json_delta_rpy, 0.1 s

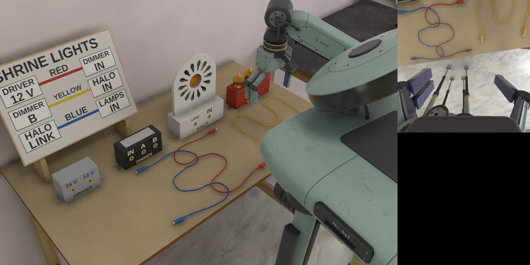R 519 -117 327, 0 0 -100, 0 -100 0, 120. Base. Camera -255 612 1040, 65 -41 -64, -53 -85 0

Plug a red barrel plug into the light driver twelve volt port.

{"base": {"forward": 1.9, "left": 6.7, "turn_left": 0.4}}
